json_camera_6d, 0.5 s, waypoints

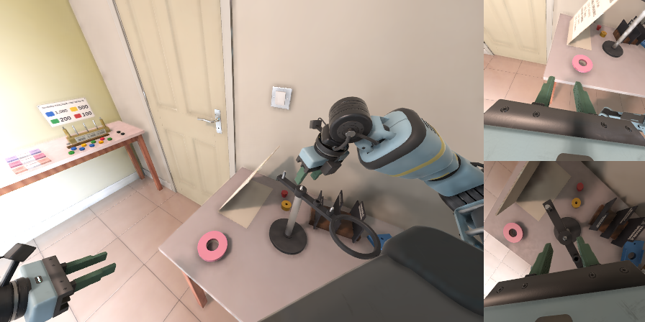R 195 50 483, -9 63 77, 94 -20 27, 47. L -338 253 397, 45 8 89, 83 32 -45, 38. Base. Head -21 35. Camera 653, 0 -82 -58
{"right": {"position": [0.195, 0.050, 0.483], "rotation": [-0.329, -0.749, 0.575, 0.940, -0.204, 0.273], "gripper": 0.047}, "left": {"position": [-0.338, 0.253, 0.397], "rotation": [0.324, -0.943, -0.080, 0.831, 0.324, -0.453], "gripper": 0.038}, "base": [0.000, 0.000, 0.000], "head": [-0.370, 0.613]}

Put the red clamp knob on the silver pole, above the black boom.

{"right": {"position": [0.195, 0.042, 0.476], "rotation": [-0.337, -0.743, 0.579, 0.937, -0.204, 0.283], "gripper": 0.047}, "left": {"position": [-0.339, 0.252, 0.397], "rotation": [0.324, -0.943, -0.079, 0.831, 0.323, -0.453], "gripper": 0.038}, "base": [0.000, 0.000, 0.000], "head": [-0.370, 0.613]}
